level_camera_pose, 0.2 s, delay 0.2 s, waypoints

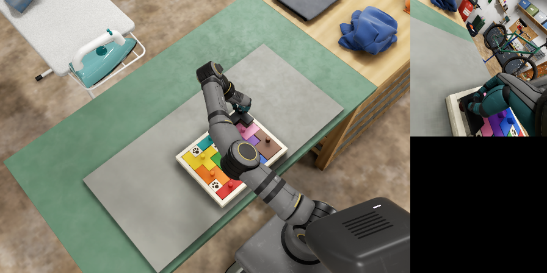R 85 1246 750, 0 100 0, 96 0 -29, 5, tips 13 27 104, 14 50 105, 6 38 53. Base. Camera 1323, -3 89 46, 100 3 0
R521811437500600500596500471005t500500500i500500500m500500500 B500500500

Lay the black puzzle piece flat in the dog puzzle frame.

R521812437500600500596500472000t503512496i501490497m500499501 B500501500
